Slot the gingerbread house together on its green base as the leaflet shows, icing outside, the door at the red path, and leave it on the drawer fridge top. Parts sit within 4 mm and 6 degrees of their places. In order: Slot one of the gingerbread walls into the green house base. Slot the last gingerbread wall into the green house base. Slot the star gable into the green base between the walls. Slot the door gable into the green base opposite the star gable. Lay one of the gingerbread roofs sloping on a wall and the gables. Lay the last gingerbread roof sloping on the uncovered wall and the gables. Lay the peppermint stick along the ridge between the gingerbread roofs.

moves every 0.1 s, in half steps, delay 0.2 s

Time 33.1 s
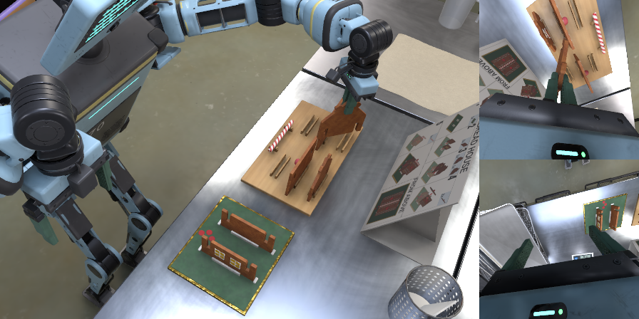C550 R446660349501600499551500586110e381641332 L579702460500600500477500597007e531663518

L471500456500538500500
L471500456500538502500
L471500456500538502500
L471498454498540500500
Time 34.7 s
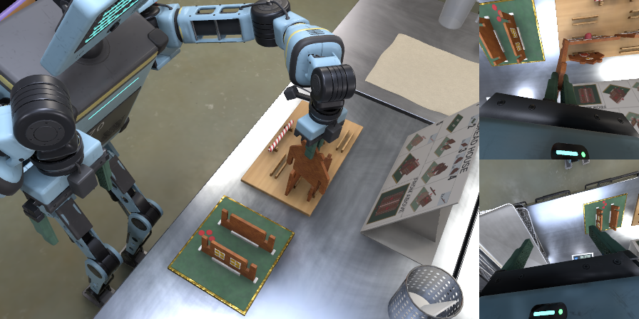C550 R446660349501600499551500586110e381641332 L554702423500600500579500562007e529663494

L471500456500538500500e489496463
L471500456500538500500e483496463
L471498456498538500500e485498463
L469502456500538500500e483498459
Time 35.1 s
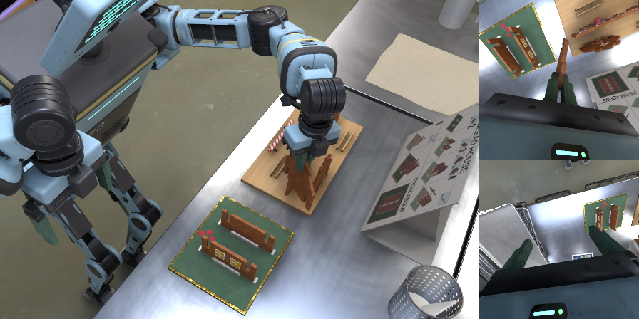C550 R446660349501600499551500586110e381641332 L547702412500600501594500533007e526662483

L469498456500538498500
L471498454500540498500
L471500454500540500500
L471500456500538500500
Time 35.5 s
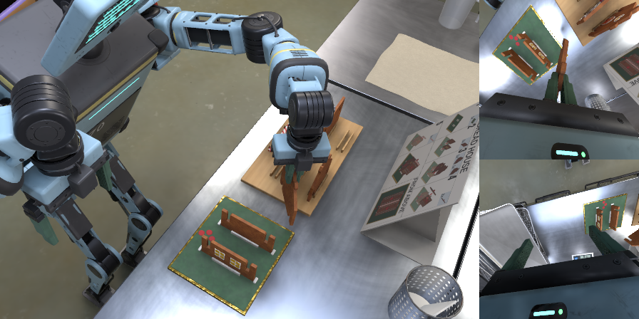C550 R446660349501600499551500586110e381641332 L541702404500600501600500509007e523662477

L469500456498538500500
L469502456498538500500
L471508456500538500500
L473518456500538500500
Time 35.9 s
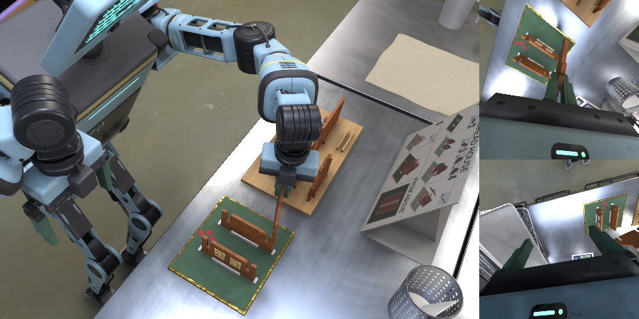C550 R446660349501600499551500586110e381641332 L534702394500600500598500480007e518663467

L475540462500532500500
L480558471500524498500e491522481
L489560487500514498500
L498548496
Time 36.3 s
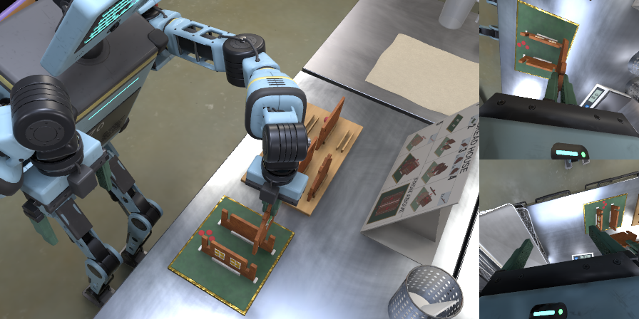C550 R446660349501600499551500586110e381641332 L528707385500600500589500454007e512666459

L500528500
hold
L500500500
hold
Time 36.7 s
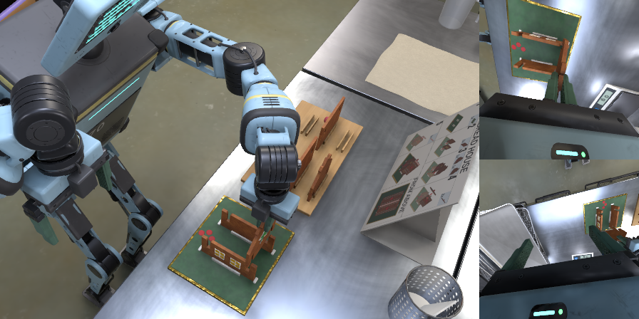C550 R446660349501600499551500586110e381641332 L527717383501600500586499449007e513671458

L500502502
L498512502500500502500
L496524502
L496532502500500502500
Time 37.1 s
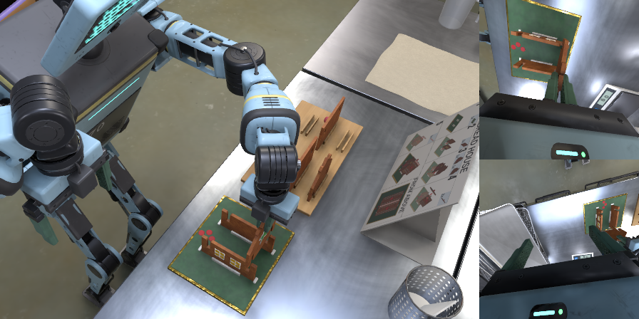C550 R446660349501600499551500586110e381641332 L527718383501600500586499449007e513671458

L500534502
L500532500
L500528500
L500516500
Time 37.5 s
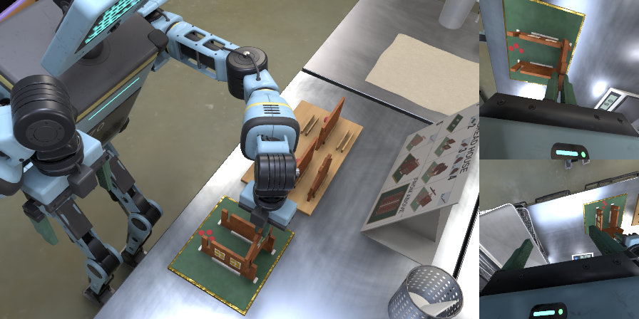C550 R446660349501600499551500586110e381641332 L527725383500600500586500449007e515675459

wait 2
L500500500
L500504500
L500508502
L500510502
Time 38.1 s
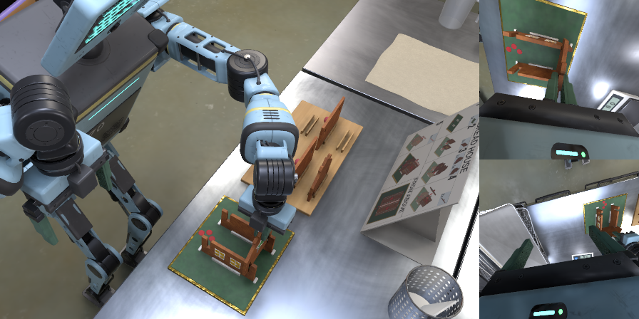C550 R446660349501600499551500586110e381641332 L527728383500600500586500449007e515677459

L500510500
L500510500
L500510500
L500510500
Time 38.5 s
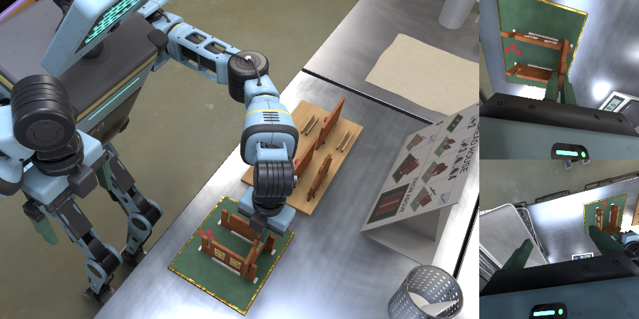C550 R446660349501600499551500586110e381641332 L527730383500600500586500449007e515678459

L500510500
L500510500
L500510500
L500510500
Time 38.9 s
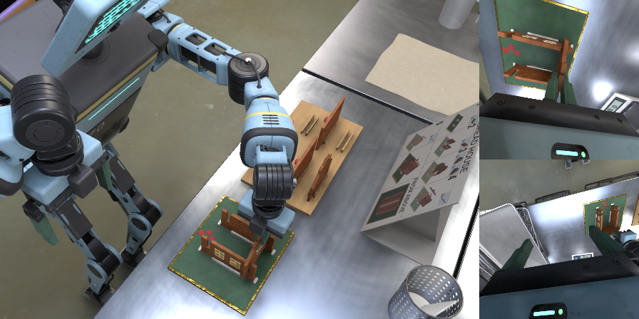C550 R446660349501600499551500586110e381641332 L527732383500600500586500449007e515679459

L500510500
L500510500
L500510500
L500510500
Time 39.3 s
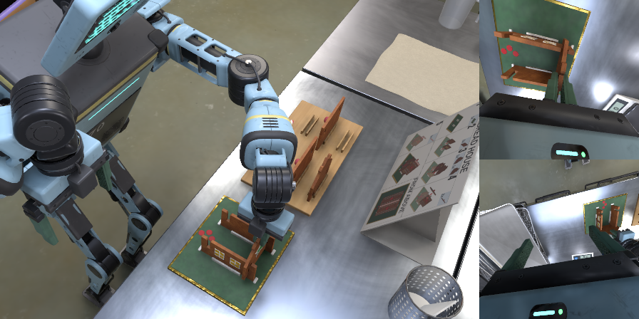C550 R446660349501600499551500586110e381641332 L527734383500600500586500449007e516681459

L500510500
L500510500
L500508502
hold
